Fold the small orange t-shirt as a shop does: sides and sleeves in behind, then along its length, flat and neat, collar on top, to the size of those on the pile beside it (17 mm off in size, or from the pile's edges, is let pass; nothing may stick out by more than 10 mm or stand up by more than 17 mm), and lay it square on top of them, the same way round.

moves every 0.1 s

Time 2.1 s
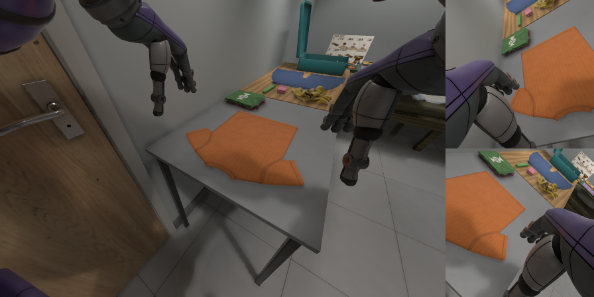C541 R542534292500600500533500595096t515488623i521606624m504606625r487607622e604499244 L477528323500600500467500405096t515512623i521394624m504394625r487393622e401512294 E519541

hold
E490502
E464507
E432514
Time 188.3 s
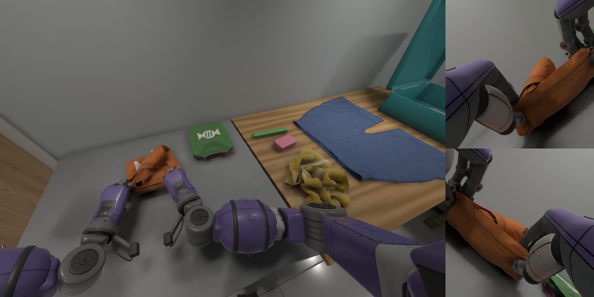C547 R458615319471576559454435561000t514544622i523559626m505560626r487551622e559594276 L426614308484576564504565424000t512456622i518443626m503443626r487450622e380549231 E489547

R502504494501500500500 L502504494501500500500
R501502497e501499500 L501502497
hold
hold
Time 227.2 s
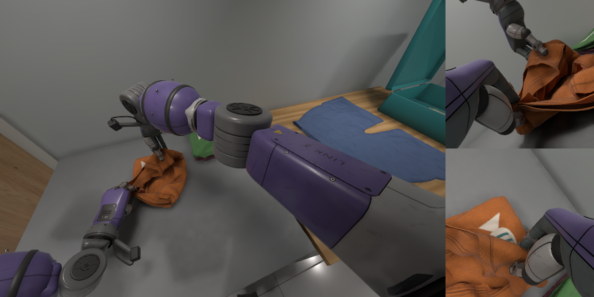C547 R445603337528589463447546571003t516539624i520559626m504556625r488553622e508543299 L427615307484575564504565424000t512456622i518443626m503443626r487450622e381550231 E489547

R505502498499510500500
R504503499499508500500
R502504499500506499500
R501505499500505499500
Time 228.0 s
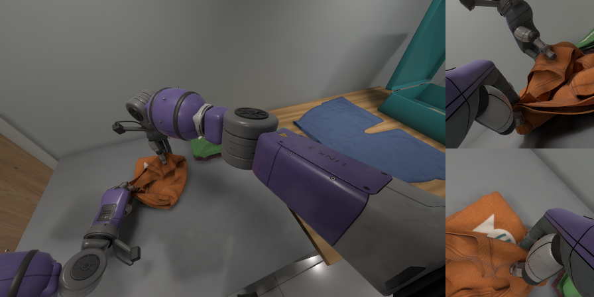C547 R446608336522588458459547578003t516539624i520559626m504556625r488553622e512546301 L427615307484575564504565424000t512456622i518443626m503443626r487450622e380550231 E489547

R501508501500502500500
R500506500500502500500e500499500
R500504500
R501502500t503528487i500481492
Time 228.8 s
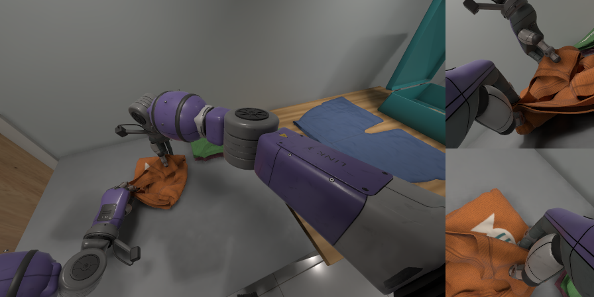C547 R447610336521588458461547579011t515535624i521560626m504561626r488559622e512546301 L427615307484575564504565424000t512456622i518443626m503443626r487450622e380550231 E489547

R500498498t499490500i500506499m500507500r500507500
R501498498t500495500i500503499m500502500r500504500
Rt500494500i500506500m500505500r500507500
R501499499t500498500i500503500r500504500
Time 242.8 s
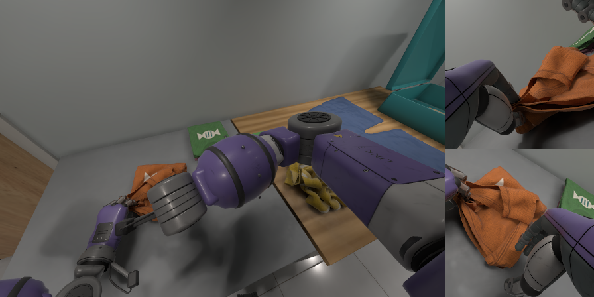C547 R470605290493598481471516594044t515518625i521577625m504578625r487578622e549553308 L429616296484575564504565424000t512456622i518443626m503443626r487450622e380552226 E489547

R503499524491501509500t500508499i500495500m500496500r500497500e534497499
R502499526491502509500t500501500i500499500m500499500
R502498526490502509500t500505499i500497500m500498500r500497500
R502499525490502510500t500498500i500499500m500498500
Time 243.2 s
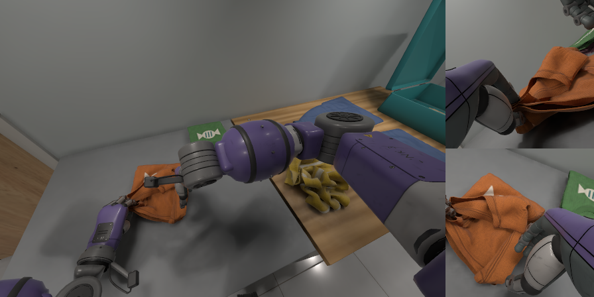C547 R470604300480593468470526592037t515522624i521574625m504575625r487575622e562553307 L429616296484575564504565424000t512456622i518443626m503443626r487450622e380552226 E489547

R501500523491501510500t500499500r500498500
R501500521491501509500t500502500i500498500m500499500
R500500519492502508500t500500501i500499500m500498500r500499500
R500502517492503508500t500503500i500498500m500499500
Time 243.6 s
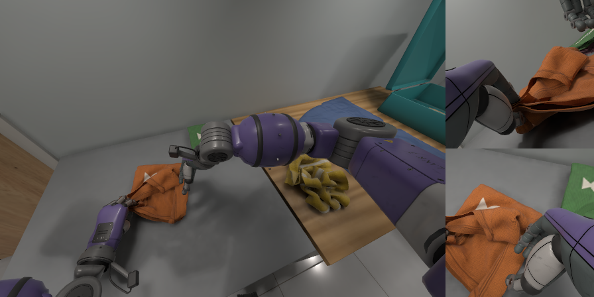C547 R470603309468584456468534588034t515523624i521572625m504573625r487573622e570554305 L429616296484575564504565424000t512456622i518443626m503443626r487450622e380552226 E489547

R500503515493504508500t500499500i500499500m500498500r500499500
R500505515492505508500
R499507516492505508500t500499500r500499500e506505496
R499508515492505509500m500499500r500499500
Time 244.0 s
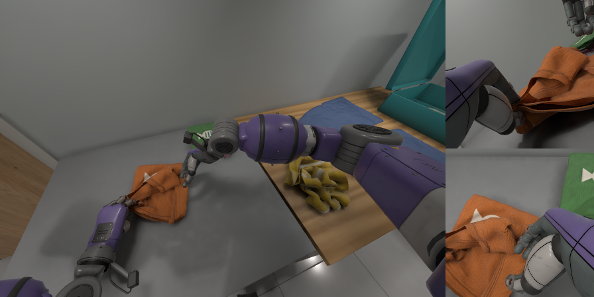C547 R469605316455574449469540586033t515523624i521571625m504571625r487572622e573557303 L429616296484575564504565424000t512456622i518443626m503443626r487450622e380552226 E489547

R499510514492506509500m500501500r500499500
R499510513492506508500t500504500i500498500m500499500r500499500
R498509512493505507500t500501500i500499500r500499500
R498508510494504507500t500503500i500498500
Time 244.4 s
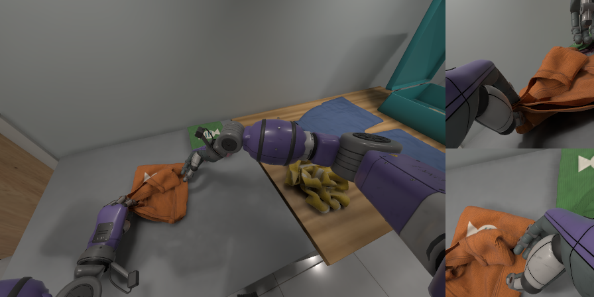C547 R468609321443561445470547583030t515525624i521569625m504570625r487571622e574561301 L429616296484575564504565424000t512456622i518443626m503443626r487450622e380552226 E489547

R499507508495503506500t500499500i501500500
R500506506496502504500i501500500
R500504504497502502500i500501500
R499502502
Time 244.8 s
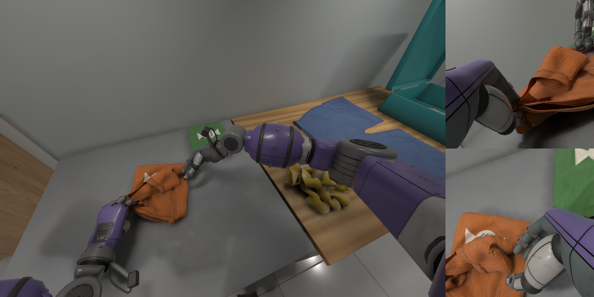C547 R468611324437554444470550581030t515524624i522569625m504570625r487570622e574564299 L429616296484575564504565424000t512456622i518443626m503443626r487450622e380552226 E489547

hold
hold
hold
hold
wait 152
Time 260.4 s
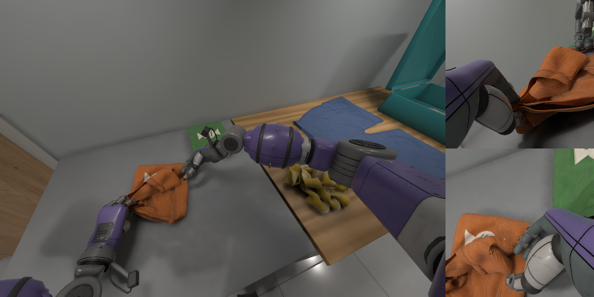C547 R468611324437553444471550581031t515524624i521570625m504570625r487570622e574564299 L429616296484575564504565424000t512456622i518443626m503443626r487450622e380552226 E489547

R500500499501502500500
R500501498502505499500
R499502497503509498500
R498502496504511498500
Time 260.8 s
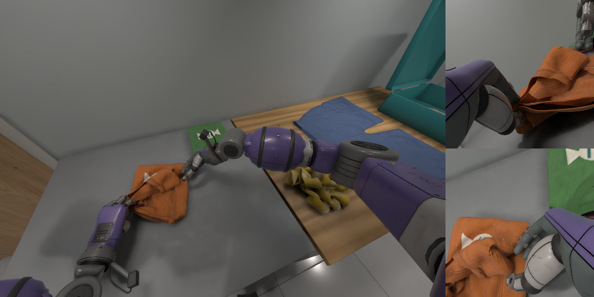C547 R467611323433556452479548585031t515524624i521570625m504570625r487570622e575564299 L429616296484575564504565424000t512456622i518443626m503443626r487450622e380552226 E489547

R498502495505512498500
R497502495505513498500
R496502496503511499500e498508496
R496501497502507500500
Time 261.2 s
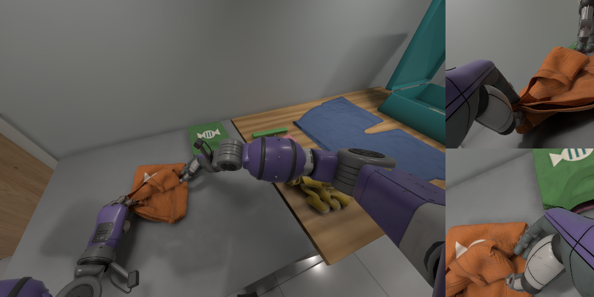C547 R466612322427560467495543590031t515524624i521570625m504570625r487570622e575568296 L429616296484575564504565424000t512456622i518443626m503443626r487450622e380552226 E489547

R496501498501504500500
R495502497
R494501497
R494501498
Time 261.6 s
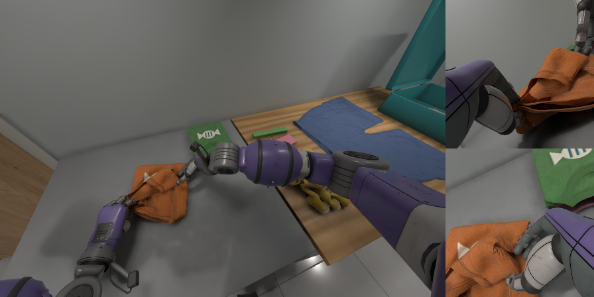C547 R463613321427560469497543590031t515524624i521570625m504570625r487570622e573570296 L429616296484575564504565424000t512456622i518443626m503443626r487450622e380552226 E489547

R493501499
R492502498
R493501498
R494501499
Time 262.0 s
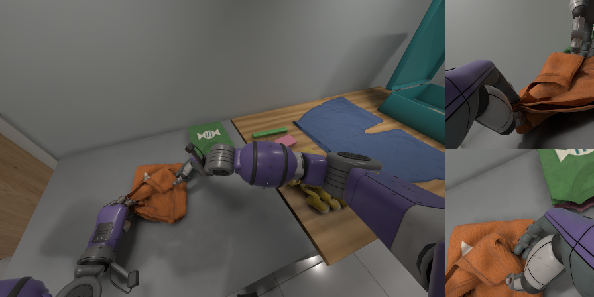C547 R461613320427560469497543590031t515524624i521570625m504570625r487570622e571571296 L429616296484575564504565424000t512456622i518443626m503443626r487450622e380552226 E489547

R494501499
R494501499
hold
R498500500
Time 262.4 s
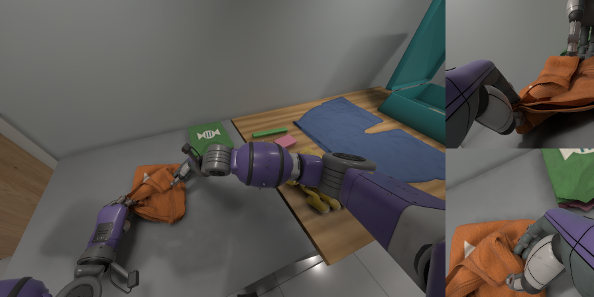C547 R459614320427560469497543590031t515524624i521570625m504570625r487570622e569572296 L429616296484575564504565424000t512456622i518443626m503443626r487450622e380552226 E489547

hold
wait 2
R499500500499499499500
R498500500498498498500
R497500500497498496500
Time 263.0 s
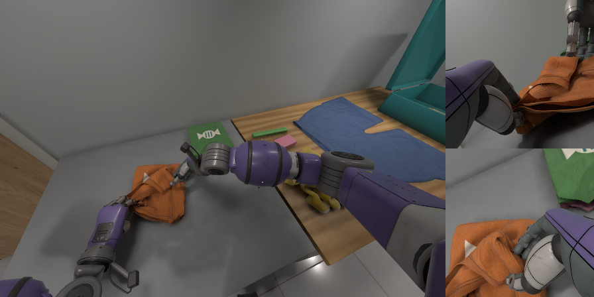C547 R458614320428561467496544590031t515524624i521570625m504570625r487570622e567571297 L429616296484575564504565424000t512456622i518443626m503443626r487450622e380552226 E489547

R496501500495498495500
R496500500494497494500
R496500500494496494500
R496500500494497494500
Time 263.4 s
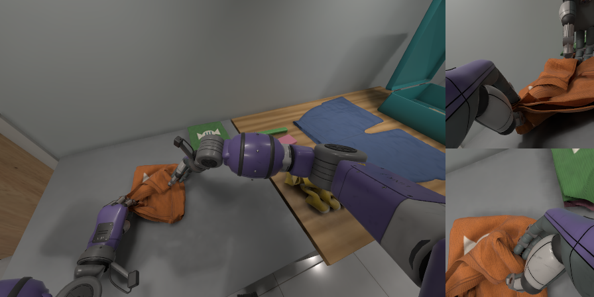C547 R457614320434564459496551586031t515524624i521570625m504570625r487570622e563568300 L429616296484575564504565424000t512456622i518443626m503443626r487450622e380552226 E489547

R496501500494497495500e488490508
R496500500495498496500
R498500501497498497500
hold
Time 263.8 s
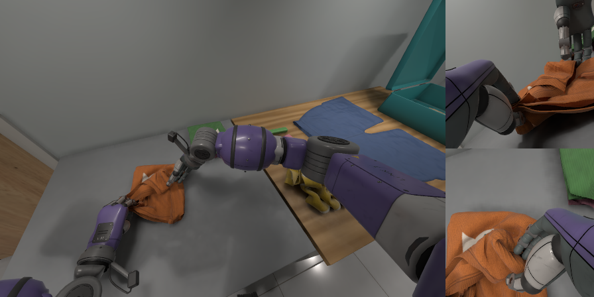C547 R455614320440564452497557582031t515524624i521570625m504570625r487570622e559564303 L429616296484575564504565424000t512456622i518443626m503443626r487450622e380552226 E489547

hold
hold
Rt500502500i500499500r500496500
Rt501508499i500496500m500498500r500495500
Rt500502500i500499500m500499500r500497500
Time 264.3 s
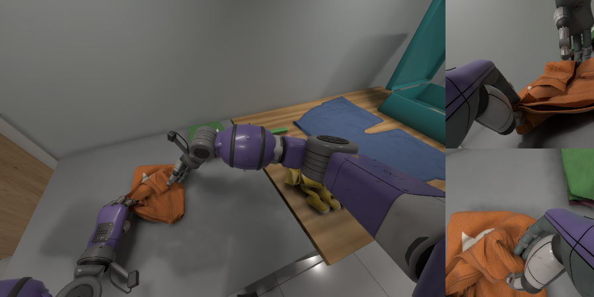C547 R455614320440564452497557582027t515526624i521568625m504569625r487567622e558564303 L429616296484575564504565424000t512456622i518443626m503443626r487450622e380552226 E489547

Rt500508498i500496499m500497499r500497500
Rt499498500i500499500m500501500r500499500
R499500499t500504500i500497500m500499500r500497500
Rt500497502i500500501m500499501r500502500
Rt500502500i500499500m500499500r500498500
Rt501508498i500495499m500497500r500497500
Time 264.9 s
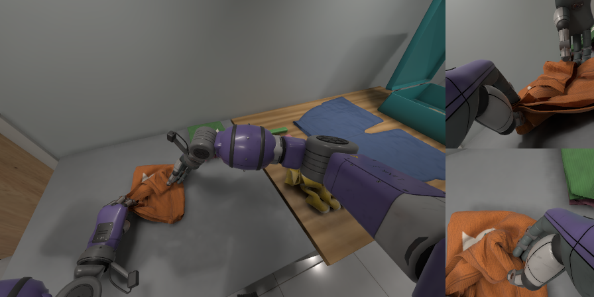C547 R455614319440564452497558582021t515530624i521565625m504567625r487565622e558564303 L429616296484575564504565424000t512456622i518443626m503443626r487450622e380552226 E489547

Rt500501500i500499500m499500500r500499500
Rt500503500i500498500m500499500r500497500
Rt501510497i500494498m500497499
R500500499t502521492i499488496m501493498r500497500
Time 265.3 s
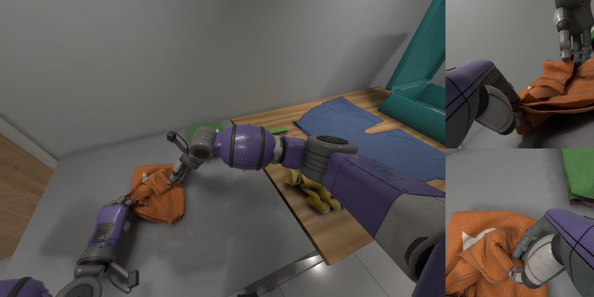C547 R455614319440564452497558582012t516536623i521561625m504565625r487561622e558564303 L429616296484575564504565424000t512456622i518443626m503443626r487450622e380552226 E489547

Rt502524490i499486495m500492497r500498500
Rt502516493i500491497
R499500500t502516493i500488496m500496499r500498500
Rt502516492i500487495m500497500r500498500
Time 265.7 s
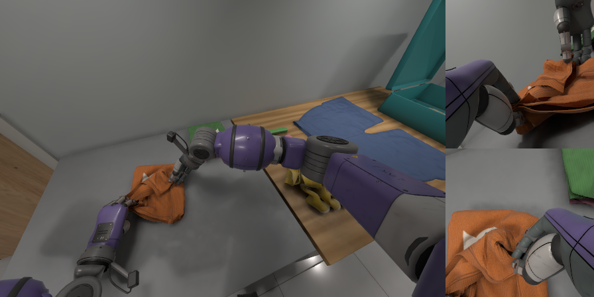C547 R455614319440564452497558582000t516546620i521559624m504557622r487559622e558565303 L429616296484575564504565424000t512456622i518443626m503443626r487450622e380552226 E489547

Rt502515493r500497500
Rt502516493i499485495m500497500
Rt502516492r500498500
R500500499t503516492i498484494m500496499r500498500
Rt503517491i498483493m501495498r500498500
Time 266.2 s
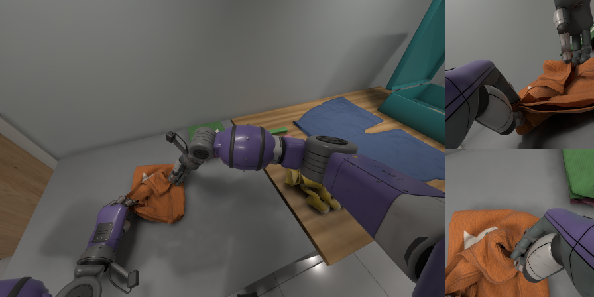C547 R455614319440564452497557582000t515552619i522557625m504555623r487555622e558565303 L429616296484575564504565424000t512456622i518443626m503443626r487450622e380552226 E489547

R500500500t503517491i498483493m501495498r500498500
Rt504515492
Ri497484493m500495498r500499500
Rt504516492i497484493r500499500
hold
R500499499i498483493r500499500
R501499498t504516491i498482492m501494497r500499500
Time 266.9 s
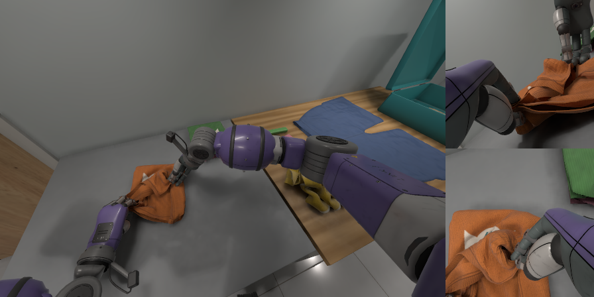C547 R455614319440564452497558582000t514552619i521557625m504555624r487553622e558565303 L429616296484575564504565424000t512456622i518443626m503443626r487450622e380552226 E489547

R502498497r500499500
R503497496
R503496495i500481492
R503496495
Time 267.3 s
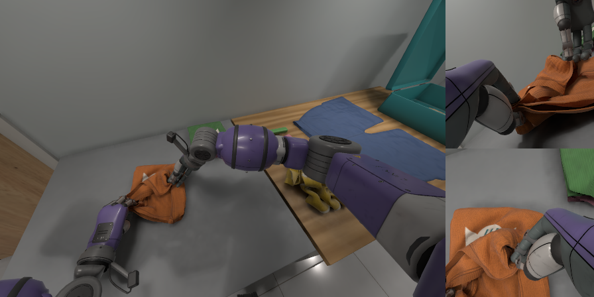C547 R456612317440564452497557582000t514552619i521555625m504555624r487552622e560564303 L429616296484575564504565424000t512456622i518443626m503443626r487450622e380552226 E489547

R503495495
R503495494t504517491r500499500
R503496495
R503497496i496487494
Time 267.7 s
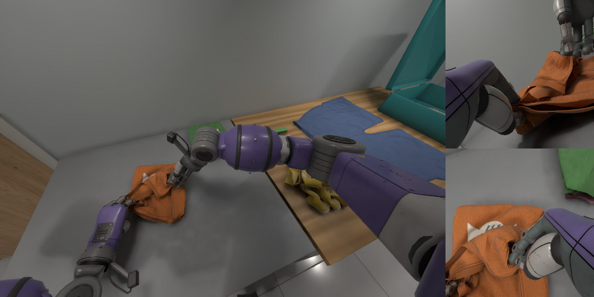C547 R457610315440564452497557582000t514553619i524552624m505556624r487551622e561564303 L429616296484575564504565424000t512456622i518443626m503443626r487450622e380552226 E489547

R503498497
R501498498m500493497
R500499499i497485493
hold
hold
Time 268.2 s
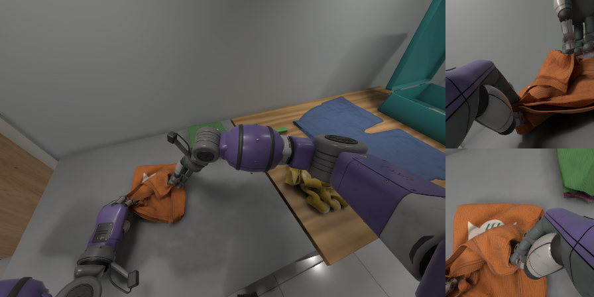C547 R458610314440564452497558582000t513553619i521554625m504555624r487551622e562564303 L429616296484575564504565424000t512456622i518443626m503443626r487450622e380552226 E489547

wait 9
R501499499
R501499498
R502498497
R503498496
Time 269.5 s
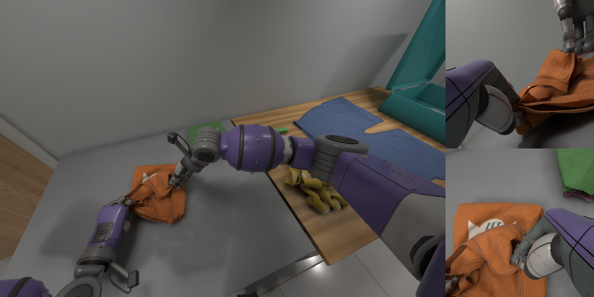C547 R458609313440564452497558582000t513553619i521554625m504555624r487551622e563564303 L429616296484575564504565424000t512456622i518443626m503443626r487450622e380552226 E489547

R504497495499500500500
R504497494
R504496492499500500500
R505496492
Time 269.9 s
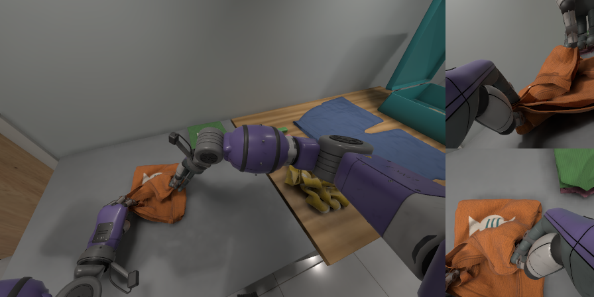C547 R460608311440564452497558581000t513553619i521554625m504555624r487551622e565564302 L429616296484575564504565424000t512456622i518443626m503443626r487450622e380552226 E489547

R505497492499500500500
R505498492
R504498493498500500500
R504499493
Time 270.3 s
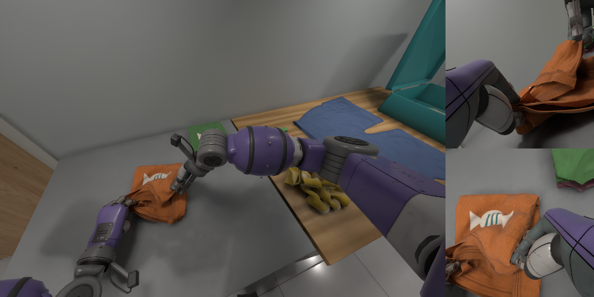C547 R462607307440563451497560580000t513553619i521553625m504556624r487551622e567564302 L429616296484575564504565424000t512456622i518443626m503443626r487450622e380552226 E489547

R504500493
R505501493499500500500
R505501493498500500500m500493497
R505502492498500500500
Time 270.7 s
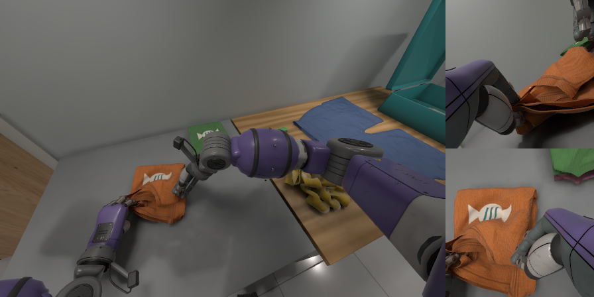C547 R464607304440562449497561579000t512553619i520553624m504555624r487551622e569564301 L429616296484575564504565424000t512456622i518443626m503443626r487450622e380552226 E489547

R505503492498500499500e504498499
R505503492498500499500e504498499
R505503493498500500500e505500498
R505504492497500500500t506514493i499486494m501494498
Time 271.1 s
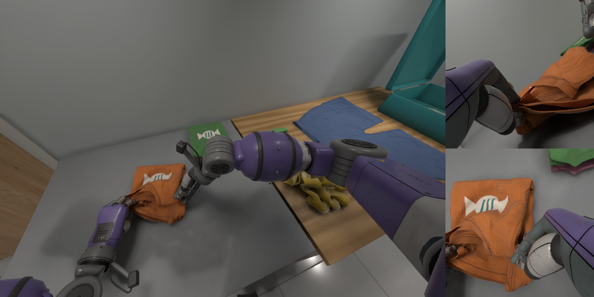C547 R466608301440561448497564577000t512553619i520553624m503555624r487551622e571564300 L429616296484575564504565424000t512456622i518443626m503443626r487450622e380552226 E489547

R505503493t504506497i500492497m501496499
R504503493498500500500t503498500i502497499m501499500
R503503494498500500500t502490502i502501501m500501501
R503503496i501501501
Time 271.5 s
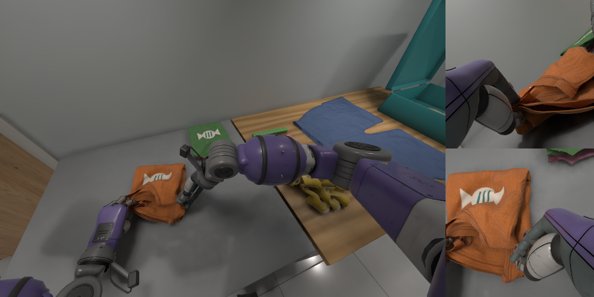C547 R468609298440559446498566575000t513550620i522553625m504555625r487551622e573565299 L429616296484575564504565424000t512456622i518443626m503443626r487450622e380552226 E489547

R502502497499499500500
R501501498
R501500499499500500500t500495502i500498500m500496500
Ri500497500
